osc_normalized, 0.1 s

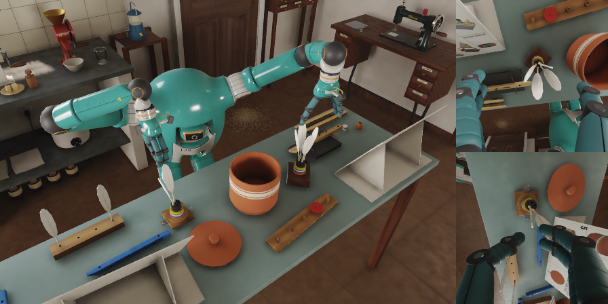R 420 -213 247, 30 5 -95, 93 22 31, 19, tips 0 -19 145, 12 17 146, -12 17 146. L 505 353 317, -1 0 -100, 0 -100 0, 126, tips 0 75 145, 12 -74 147, -12 -74 147. Base. Camera 1309 -354 1007, -70 31 -64, 40 92 0

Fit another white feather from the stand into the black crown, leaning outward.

[-0.030, -0.135, -0.020, -0.001, 0.006, -0.007, 0.70, 0.000, 0.000, 0.000, 0.000, 0.000, 0.000, 0.000, 0.000, 0.000, 0.000, 0.000, 0.000, 0.000, 0.000, 0.000, -1.00, 0.000, 0.000, 0.000, 0.000, 0.000, 0.000, 0.000, 0.000, 0.000, 0.000, 0.000, 0.000]
